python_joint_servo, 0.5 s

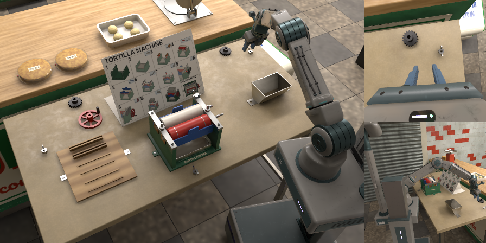R joints 76 55 -23 71 35 43 -35, 95 -705 916, 9 -30 -95, -97 -26 -1, 36. Torso joints 546. Base. Camera 758 671 2103, -16 -63 -76, -98 20 4
arm.servo_j([1.326, 0.967, -0.405, 1.236, 0.618, 0.746, -0.614])
arm.gripper.move(0.036)
torso.move(0.546)
base.move(0.000, 0.000, 0.000)

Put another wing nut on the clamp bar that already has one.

arm.servo_j([1.475, 1.134, -0.341, 1.007, 0.644, 0.744, -0.724])
